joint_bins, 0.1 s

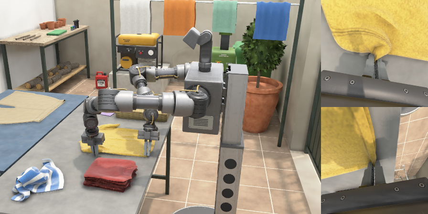R joints 89 -6 -111 115 -48 -21 -66, 321 120 18, 0 43 -90, -100 -1 0, 5. L joints 96 19 -121 80 -54 15 64, 594 164 16, 0 -17 -99, -100 0 0, 5. Torso joints 686. Base. Camera -21 1690 923, 16 -92 -37, -98 -18 1

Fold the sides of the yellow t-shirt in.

129 131 129 130 129 128 128 15 131 126 129 128 125 129 130 9 128 128 128 128
